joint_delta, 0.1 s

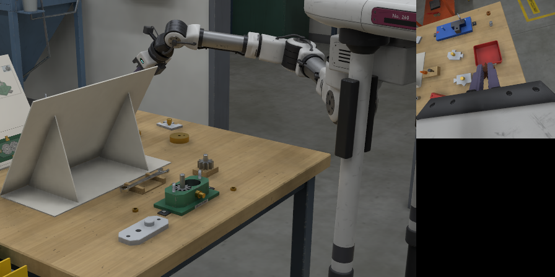R joints 33 95 -83 80 -114 61 41, 980 112 154, 70 16 -69, 22 -98 -1, 11. Torso joints 597. Base. Camera -744 1330 683, 71 -62 -33, -66 -75 0

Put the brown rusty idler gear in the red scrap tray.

R496500500493501499497490 B500500500
